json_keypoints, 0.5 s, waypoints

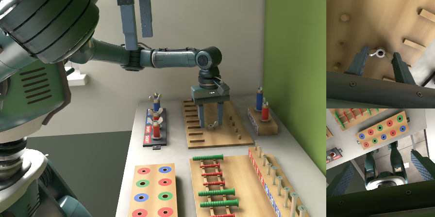R 349 -50 1229, 0 0 -100, 0 -100 0, 110. L 448 359 881, 0 0 -100, -95 -32 0, 46. Base. Camera 512 -681 1333, -19 92 -36, 98 18 -7
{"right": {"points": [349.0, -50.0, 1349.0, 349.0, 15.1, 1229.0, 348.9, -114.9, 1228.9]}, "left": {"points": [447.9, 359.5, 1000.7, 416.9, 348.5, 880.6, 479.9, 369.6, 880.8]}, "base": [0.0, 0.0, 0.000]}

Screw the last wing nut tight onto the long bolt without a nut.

{"left": {"points": [437.3, 367.0, 1036.2, 411.4, 356.5, 916.1, 464.5, 376.8, 916.3]}}
